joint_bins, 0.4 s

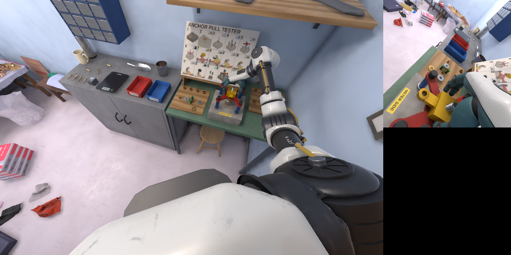R joints 36 36 72 64 -93 -58, 528 -409 998, 0 1 -100, 58 81 1, 60, tips 15 9 124, 24 84 125, 6 84 126, -10 42 63, -22 39 58. Torso joints 450. Base. Camera 57 -26 1537, 50 -16 -85, -30 -95 0

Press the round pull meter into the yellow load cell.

130 139 135 128 135 139 159 128 128 128 128 128 128 128 128 128 128 127 129 128 128 128 128 128 128 128
